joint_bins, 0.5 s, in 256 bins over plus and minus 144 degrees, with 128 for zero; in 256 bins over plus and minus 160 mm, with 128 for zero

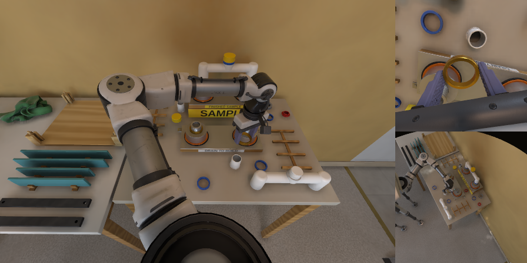R joints -41 102 93 113 -100 -83 -104, 676 -122 920, 0 1 -100, -54 84 1, 57. Torso joints 632. Base. Camera 248 9 1421, 66 8 -75, 11 -99 0

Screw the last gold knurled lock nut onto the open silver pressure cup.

136 129 131 113 126 128 105 124 127 128 128 128
